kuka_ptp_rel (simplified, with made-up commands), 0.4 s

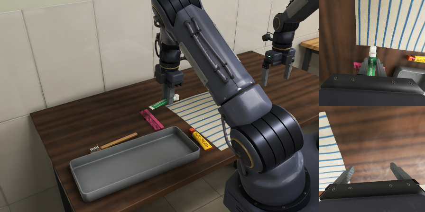R joints -25 35 -43 101 5 47 -15, 461 -279 83, 0 0 -100, 0 -100 0, 110. L joints -4 47 7 81 -34 59 -57, 554 153 71, 3 5 -100, -100 -8 -3, 22. Torso joints 503. Base. Camera -273 611 603, 77 -39 -51, -47 -88 -3

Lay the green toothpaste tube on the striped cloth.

L: PTP_REL {A1 -9.80, A2 4.00, A3 0.90, A4 -0.70, A5 0.74, A6 1.26, A7 9.74}
L: GRIP(18.7)
